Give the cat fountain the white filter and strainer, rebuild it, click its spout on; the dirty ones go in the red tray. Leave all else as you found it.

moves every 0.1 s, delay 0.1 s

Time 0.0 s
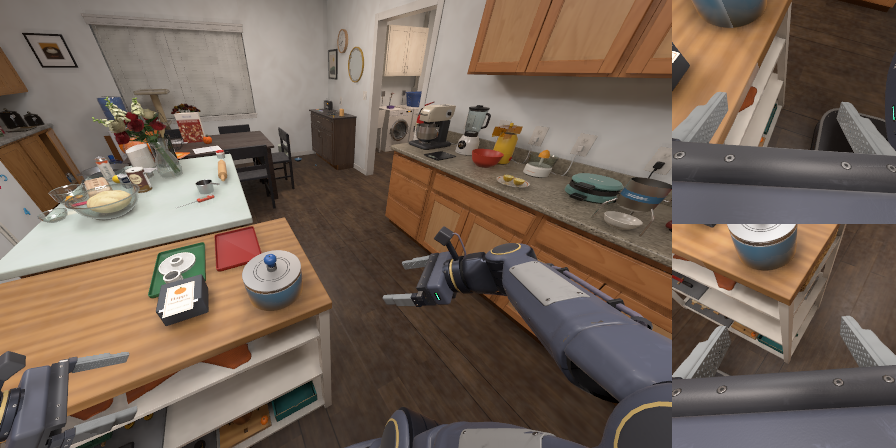C533 R533604347436561546555496583110e545539252 L401622303559561553564504424110e406543220

hold
R500497499 L500497499
R500490499e500491500 L500490499e500491500
R501482500e500482501 L500482500e500482500
R501476500e500478500 L501476500e501477500
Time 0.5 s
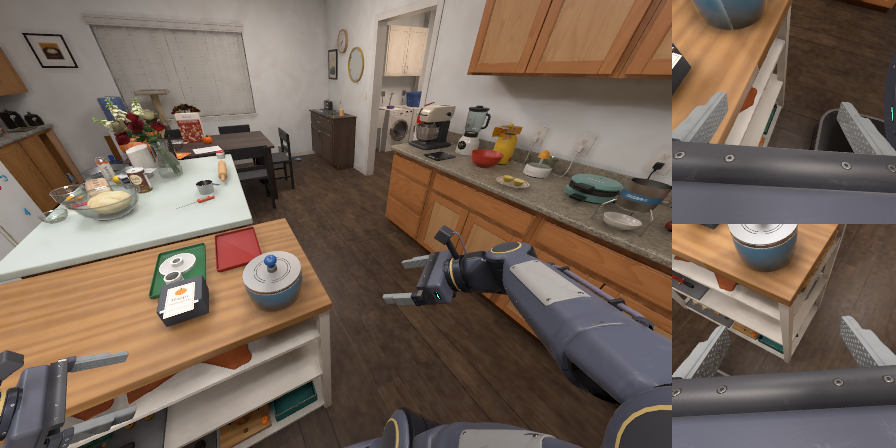C533 R533603347436561546555495583110e545539252 L401622303559561553564504424110e406543220

R501475499e500480498 L501475499e502478499
R500476499e500480499 L500476499e501479499
R500478499e500479500 L500478499e500479500
R500480500e500479501 L501480500e499480500
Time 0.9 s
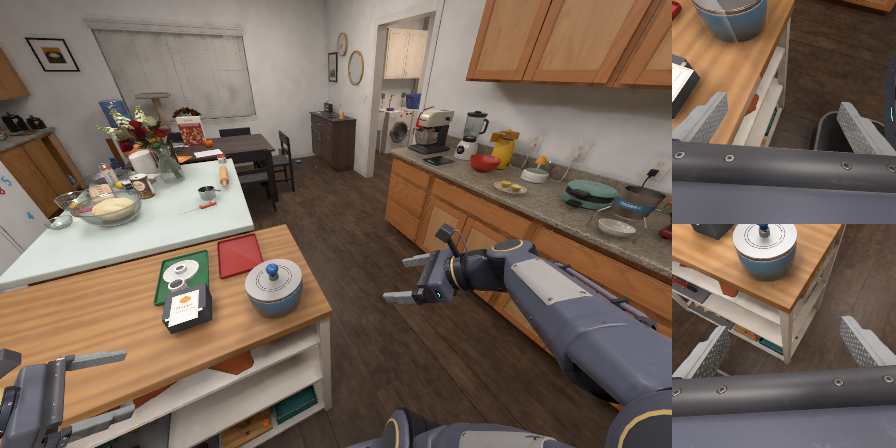C533 R533602347436561546555495583110e545541251 L401620303559561553564504424110e407544220

R501483500e500479502 L501483500e498480501
R501489499e501483503 L501490499e497484502
hold
hold
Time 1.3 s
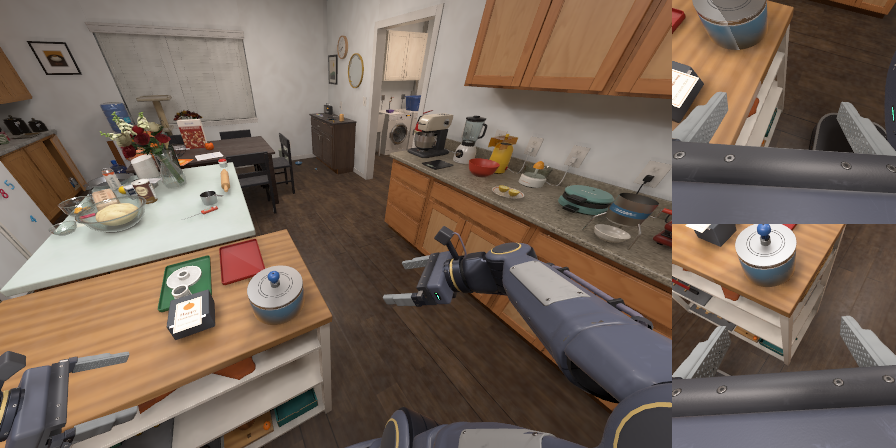C533 R533604347436561546555496583110e545540252 L401623303559561553564504424110e406544220

hold
L500498500
hold
B503503500
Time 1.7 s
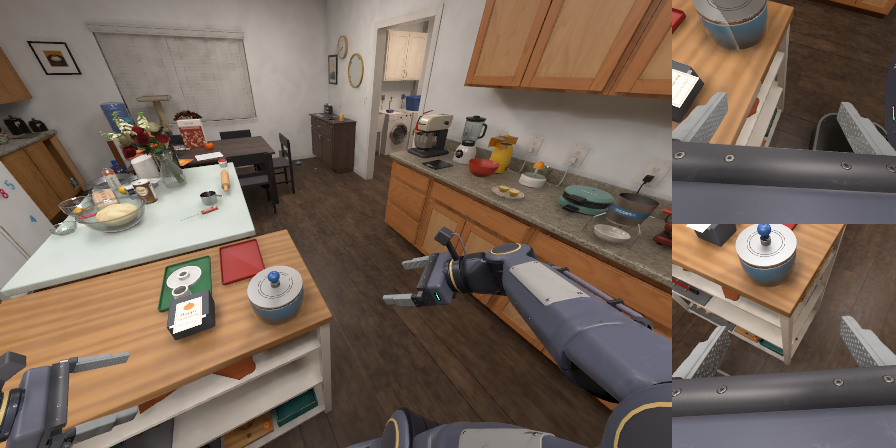C533 R533604347436561546555496583110e545539252 L401622303559561553564504424110e406543220

B510510498
B520519496
B530527495
R496500501 B538534494
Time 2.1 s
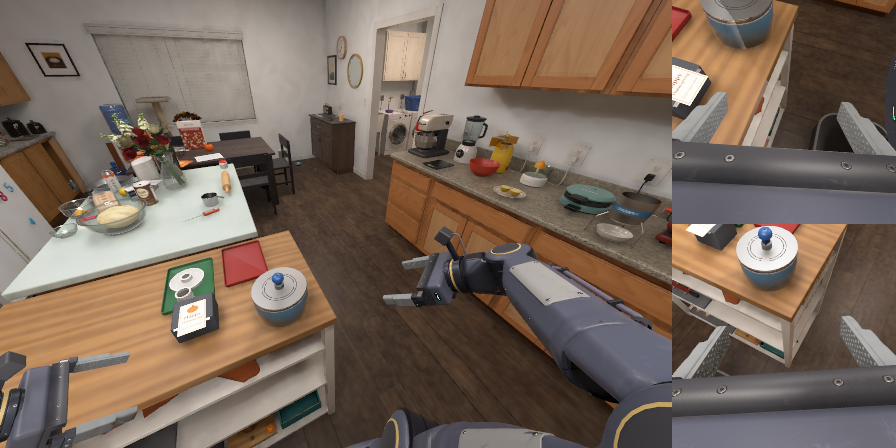C533 R533604347435561546555496583110e546539252 L400622303559561553565504424110e407543220

B543540493
B544542493
B545542493
B541538493
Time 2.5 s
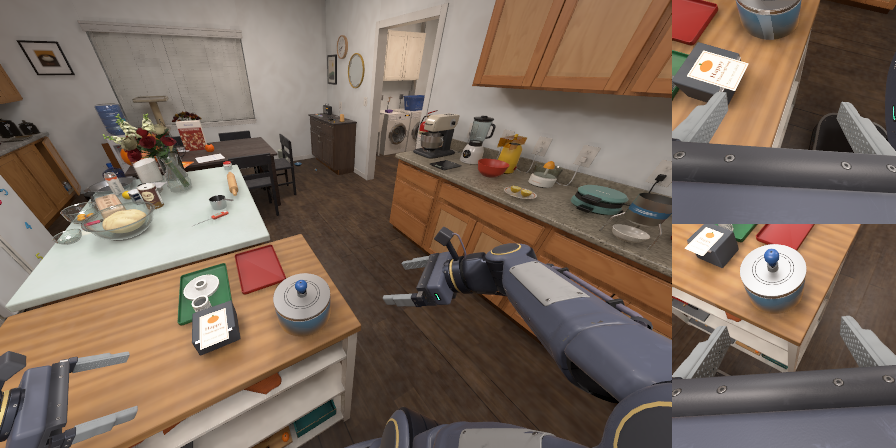C533 R534604347436561546555495583110e546539252 L401623303559561553564504424110e406543220

B537534493
B530528495
B520519497
B510509498
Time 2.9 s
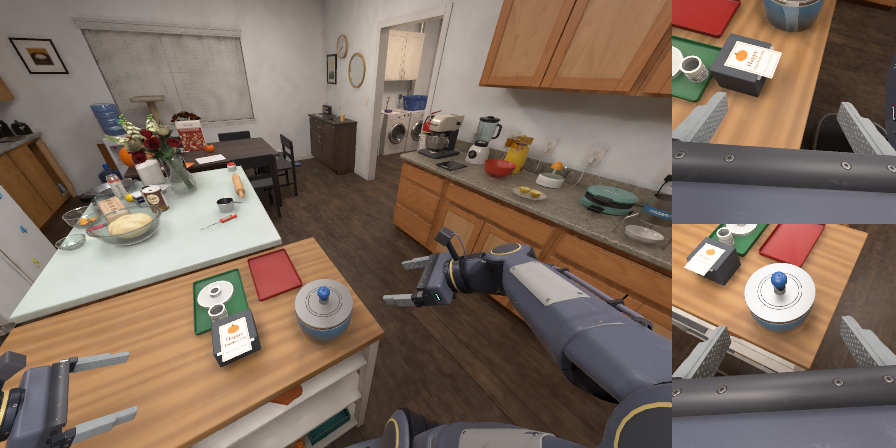C533 R534604346436562546555495583110e548539251 L401623303559561553564504424110e408543219

hold
hold
hold
hold
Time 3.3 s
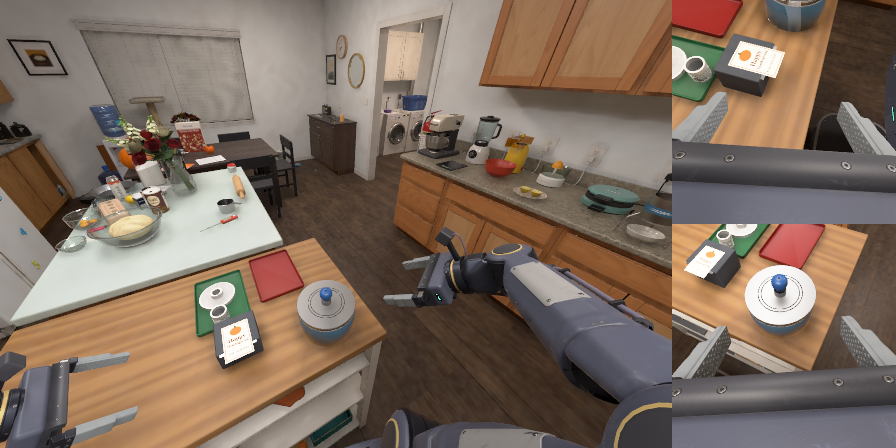C533 R533604346436561546555496583110e545539252 L401622303559561553564504424110e406543220

hold
hold
hold
L511502507500498500460
L523504516500496500460
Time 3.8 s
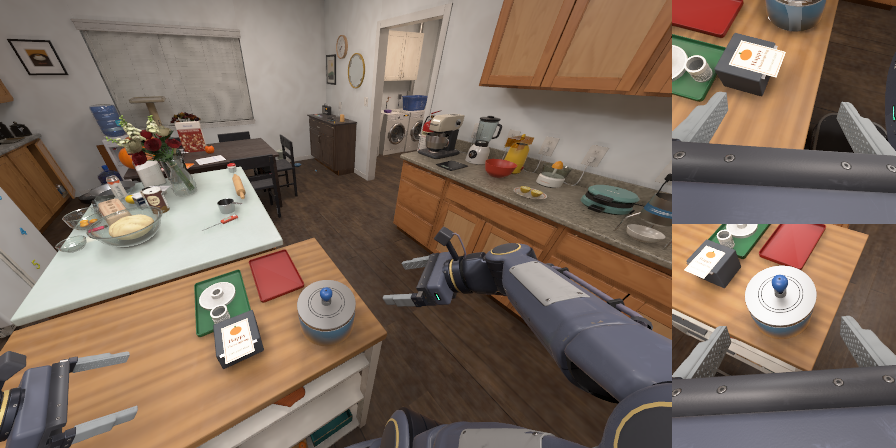C533 R533604347436561546555496583110e545539252 L401622303559561553564504424110e406543220

L535506525499494500460
L542507530499493500461
L544508532499492500500
L545508533499492500500
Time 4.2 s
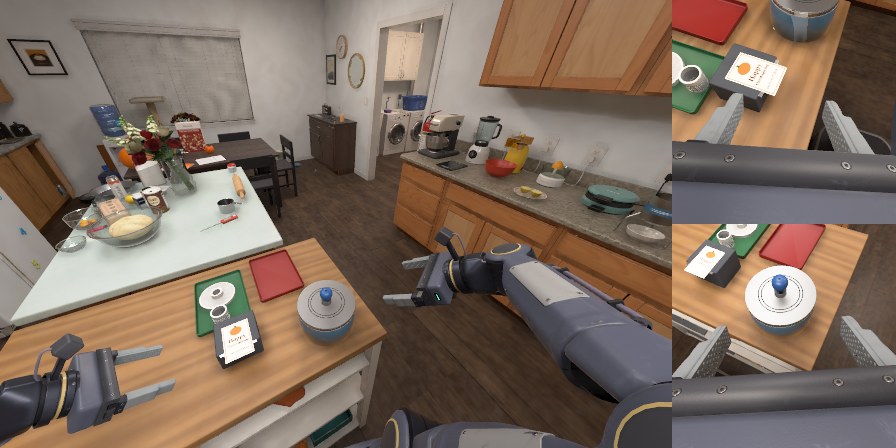C533 R533604347436561546555496583110e545539252 L414625313555561557570503429072e407543222

L544508533499492500500
L545509533499491500500
L545509533499491500500
L546509533499492500500
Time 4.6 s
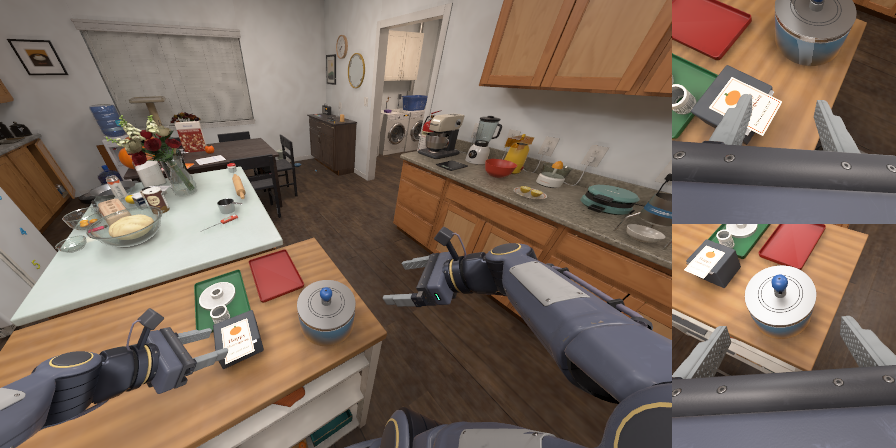C533 R533604346436561546555496583110e545539252 L433629327548563562578502438061e405544229

L545508533500492500500
L545508533500491500500
L545508532499491500500
L545507532499492500500
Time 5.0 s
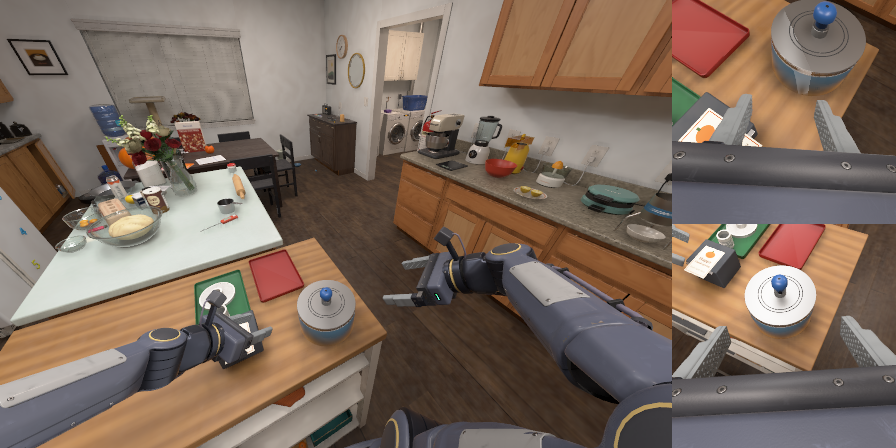C533 R533604346436561546555496583110e545539251 L453633341540563566585501448061e406546246

L544508533500492500500
L544508533500492500500
L544508532499492500500e547506537
L543507531499492500500
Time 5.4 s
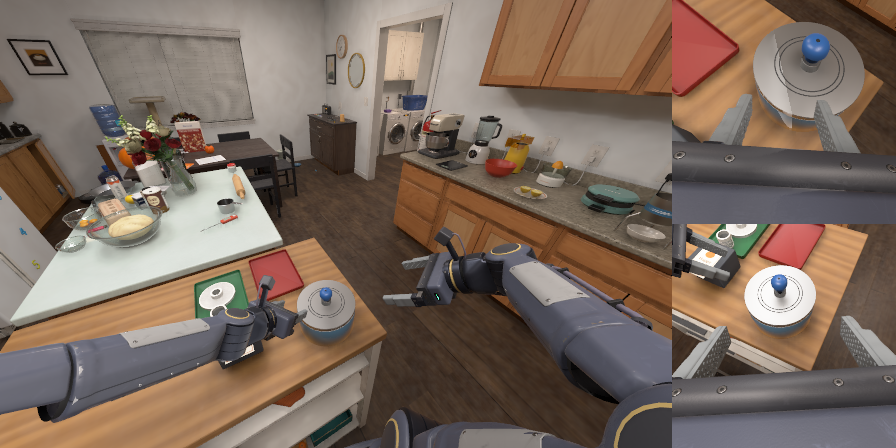C533 R533604346436561546555496583110e545539251 L474638356531565570591500459061e423550269

L537506527500493500500
L528504520500494500500
L515502511
L505499503
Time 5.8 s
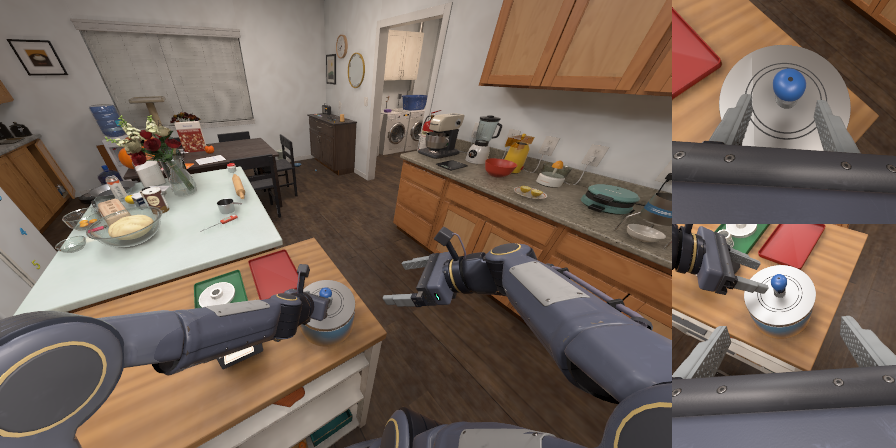C533 R533604346436561546555496583110e545539251 L487640366525566571595500468061e435552276

hold
hold
hold
hold
hold
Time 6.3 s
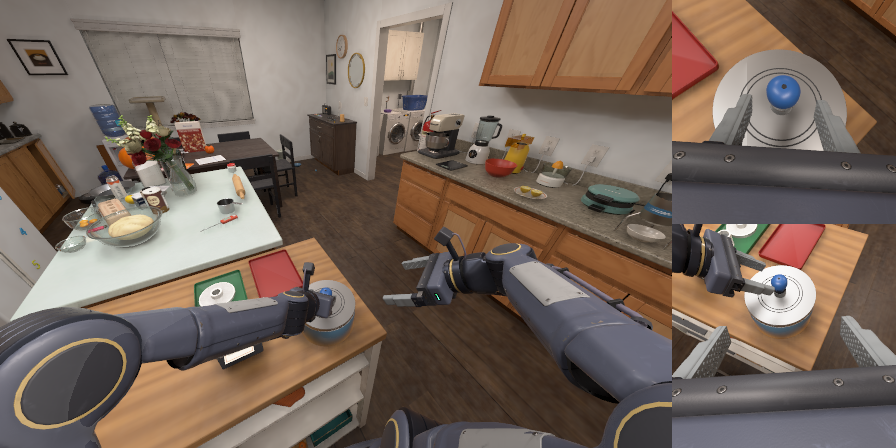C533 R533604346435561546555496583110e545539251 L489640367524565572595500468061e437553277

L499498498
hold
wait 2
L502505507
L505510516
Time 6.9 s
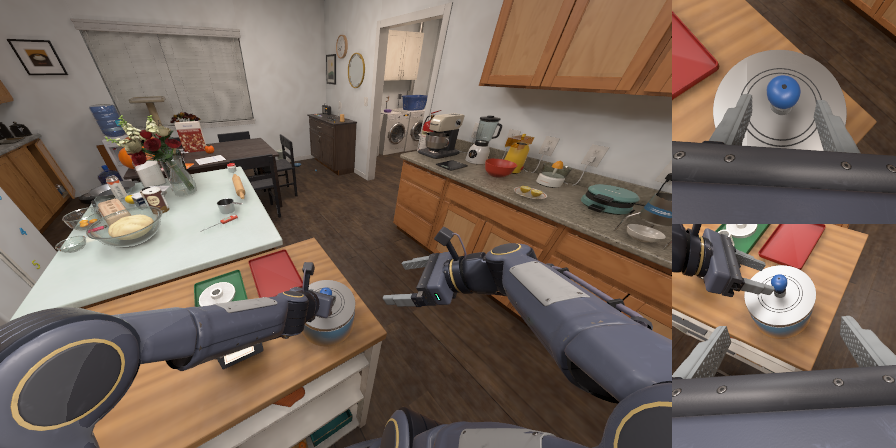C533 R533604346436561546555496583110e545539251 L489640367524565572595500468061e437553276

L506516520
L506517518500500500460
L504513511500500500460
L501506503501500500460
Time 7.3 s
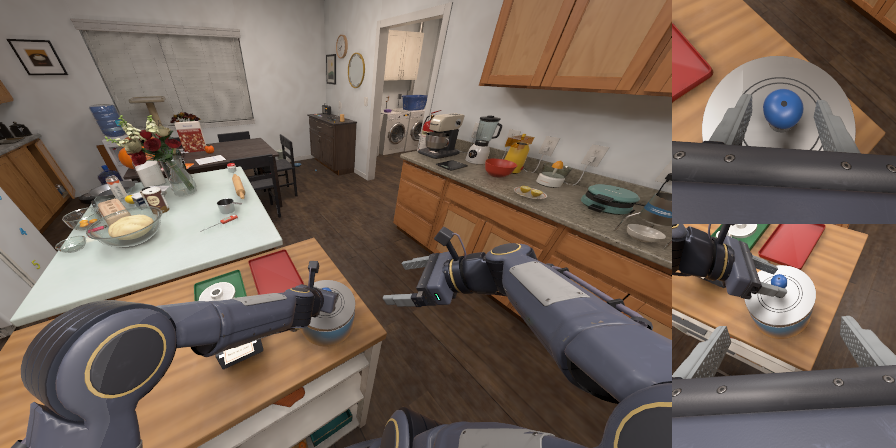C533 R533604346436561546555496583110e545539251 L492647375524566571595500468061e441560285

L499501499501500500460
L499500498500500500460
L500500498500500500490
L500500498500500500490
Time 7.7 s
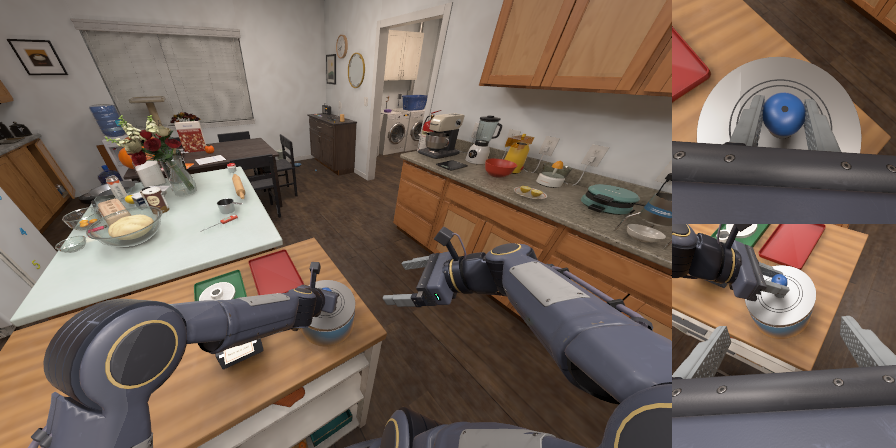C533 R533604346436561546555496583110e545539251 L492648376524565572595500468038e441560285

L500500498500500500490
hold
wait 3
L500498498
L500496498
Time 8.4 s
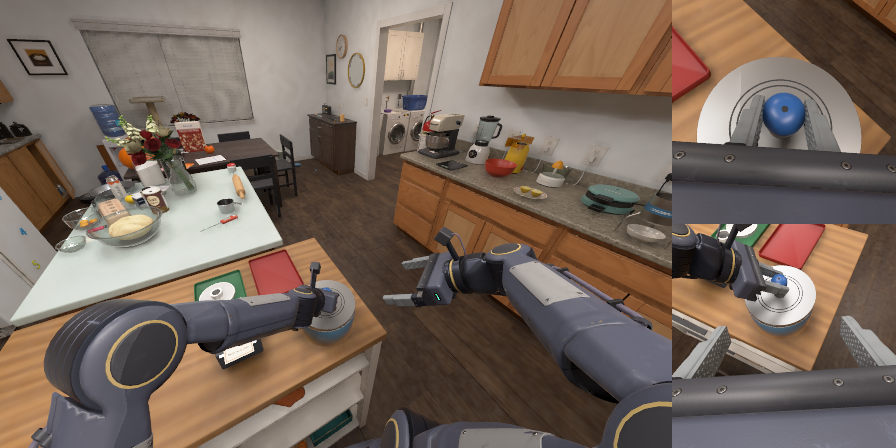C533 R533604346436561546555496583110e545539251 L492648376524565572595500468037e441560285

L500493498
L500491498
hold
hold
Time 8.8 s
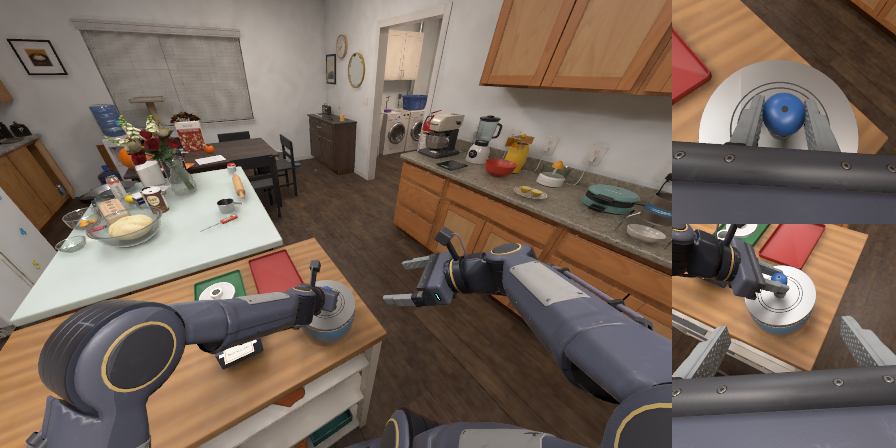C533 R533604346436561546555496583110e545539251 L492646376524565572595500468037e441559284

hold
hold
hold
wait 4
L499488497
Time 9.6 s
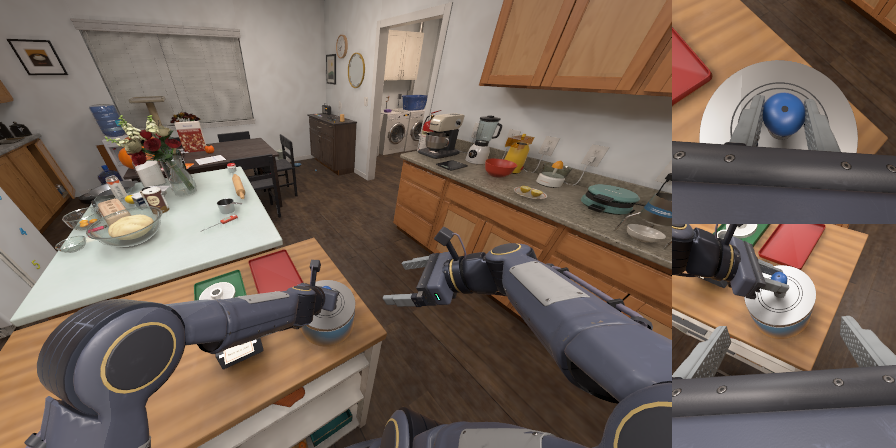C533 R533604346436561546555496583110e545539251 L492646376524565572595500468037e441559284

L498478495
L492480488500499500500e496486484
L484489481500498500500e497484481
L477502472500497500500e489487483
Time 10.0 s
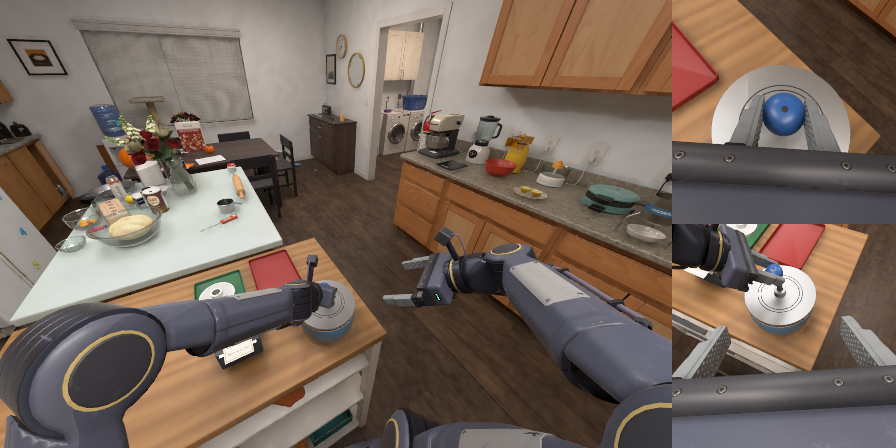C533 R533604346435561546555496583110e545539251 L488639372523565572595500470037e440554278

L471512466500496500500e475493488
L468517463500495500500e465499492
L468519462500495500500
L470523464500496500500
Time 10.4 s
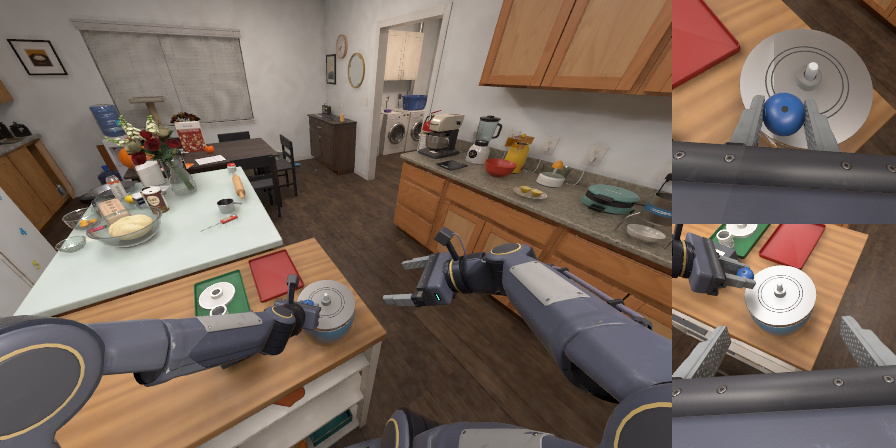C533 R533604346435561546555496583110e545539251 L475646357518565574597500476037e426552274

L473528467500496500500
L478535472
L483541478500498500500
L489545486
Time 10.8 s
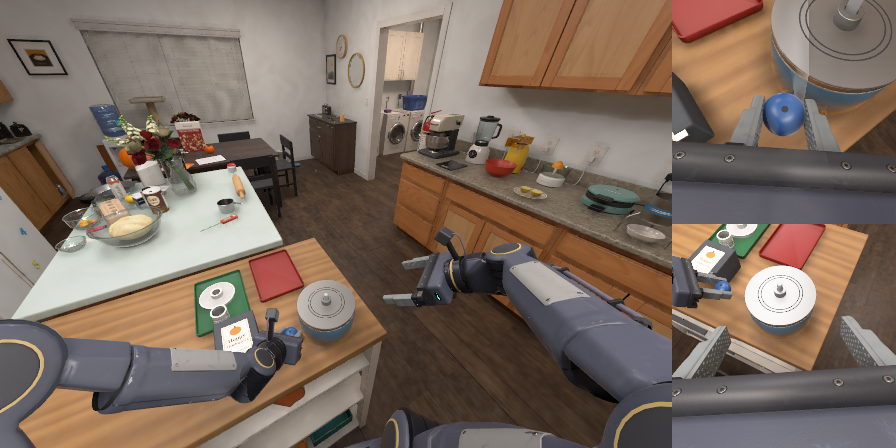C533 R533604346435561546555496583110e545539252 L465660345515565574598500480037e414561279

L494546492500499500500
L498537496
L499525498
L499512498
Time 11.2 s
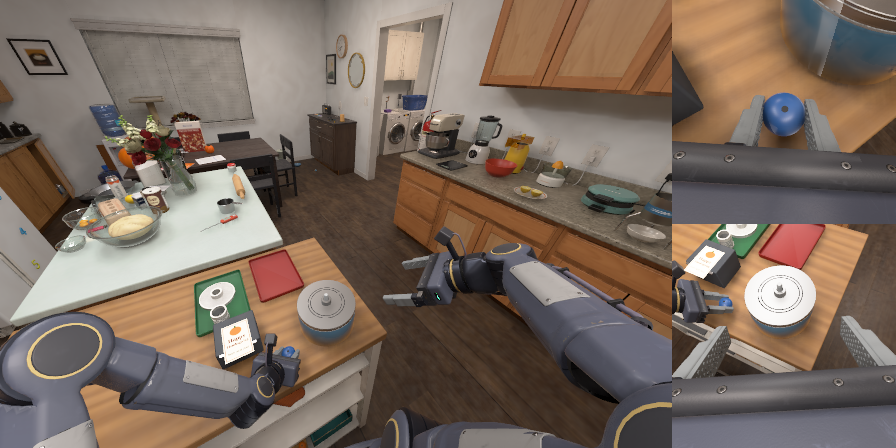C533 R533604346436561546555496583110e545539251 L464675343514565574598500481037e411573288

L500504498
hold
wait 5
L500500500
Le503498501
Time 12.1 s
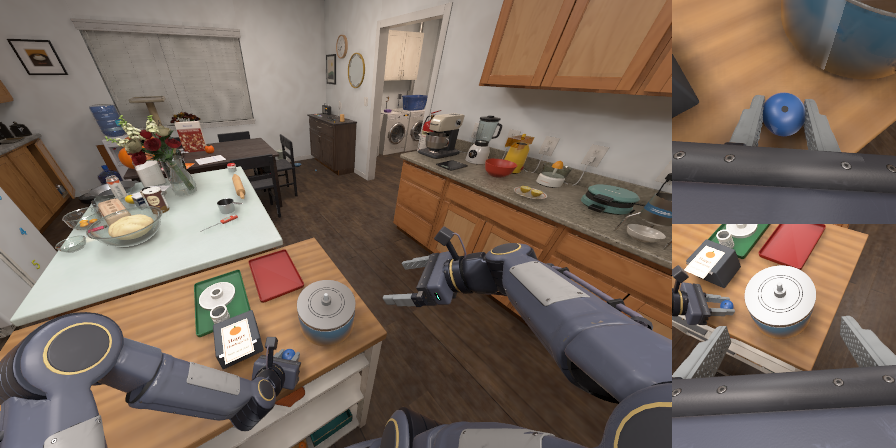C533 R533604346436561546555496583110e545539251 L464678343514565574598500481037e410576291

hold
hold
L500500499500500500524
hold
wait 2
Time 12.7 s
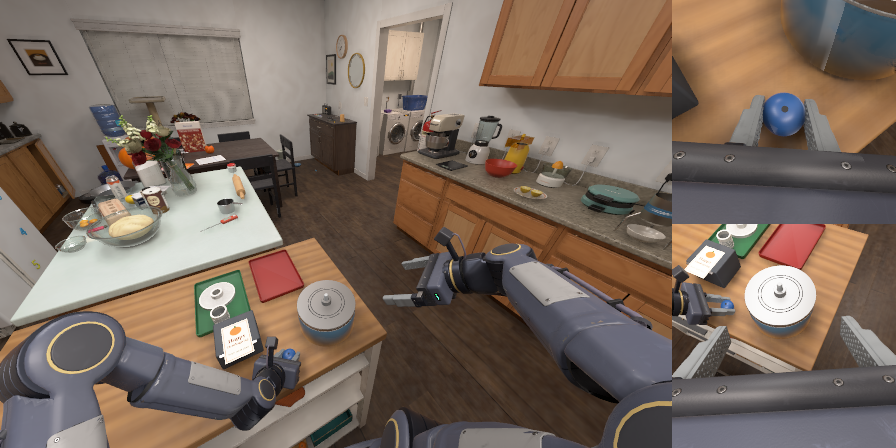C533 R533604346436561546555496583110e545539252 L464678344514565574598500481037e411576291

hold
hold
hold
hold
L500494498
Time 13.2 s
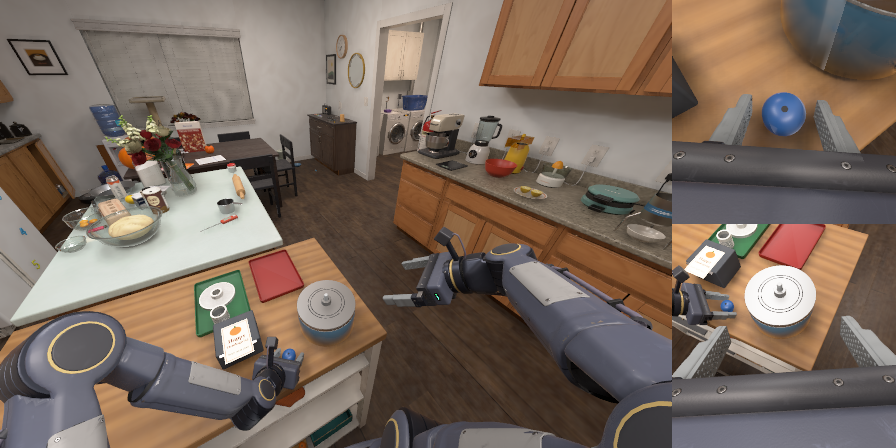C533 R533604346436561546555496583110e545539251 L464678344514566574598500481061e411576291

L500483498
L501470499
L503459501
L509454505500501500494
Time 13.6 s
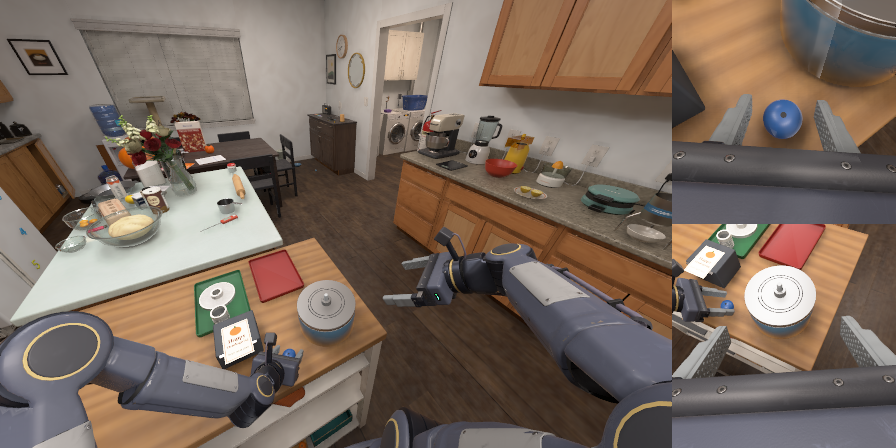C533 R533604346436561546555496583110e545539251 L464671343514565574598500481061e411570286

L517455509500503500500
L526461515500505500500
L534471520499506500500e532482490
L537478526499506500500e536490499
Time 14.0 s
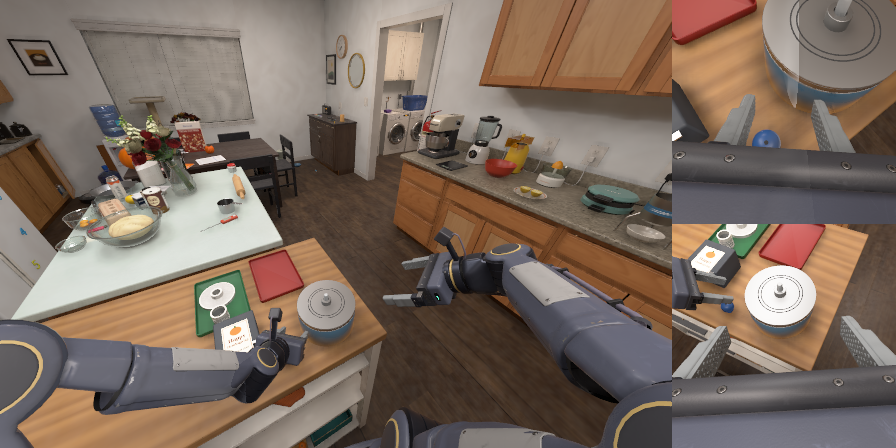C533 R533604346436561546555496583110e545539252 L471653348517566574597500477055e419556276

L534483532500506500500e535496506
L528488534500505500500
L519494529
L510497519
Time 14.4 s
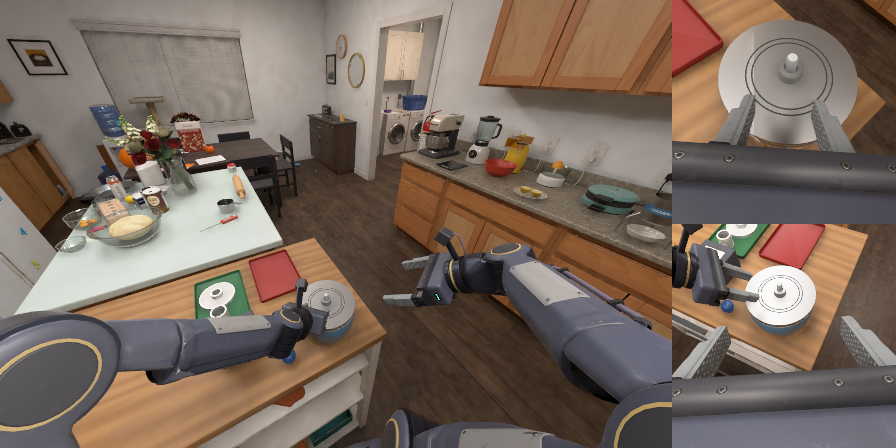C533 R533604346436561546555496583110e545539251 L486646361523566571595500469055e434553277

L503498508
L500499501
hold
hold
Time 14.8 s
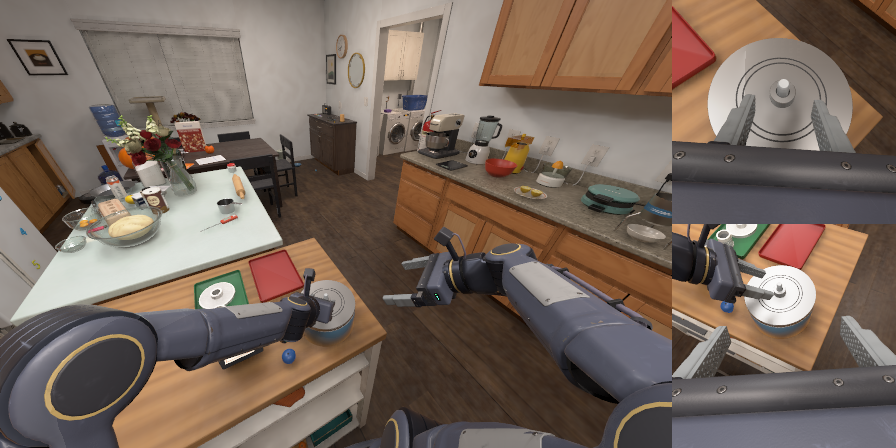C533 R533604346436561546555496583110e545539251 L489645366524566571595500468055e439554278

L502505507
L504511516
L506516521
L506517520501500500460
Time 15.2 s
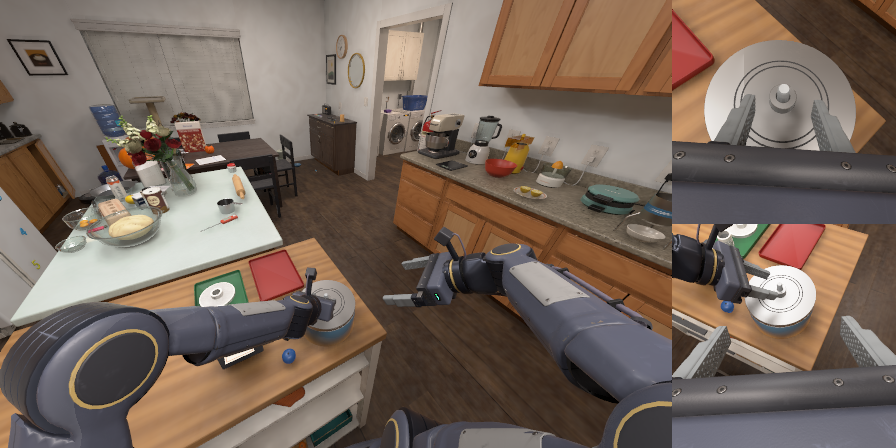C533 R533604346436561546555496583110e545539251 L490648370524567571595500468055e441556281

L503513511501500500460
L500507502500500499460
L500502499500500499460
L500500499500500500461
